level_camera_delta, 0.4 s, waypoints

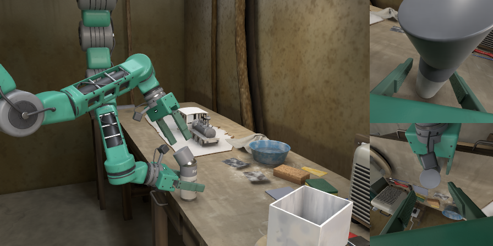R -15 316 976, 50 86 -12, -55 42 72, 75. L 28 452 963, 86 35 38, 40 0 -91, 85. Base. Camera 502, 0 26 97, 100 0 0

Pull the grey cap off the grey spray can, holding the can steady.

R498502502499498497503 L501500500500500500500 B500500500
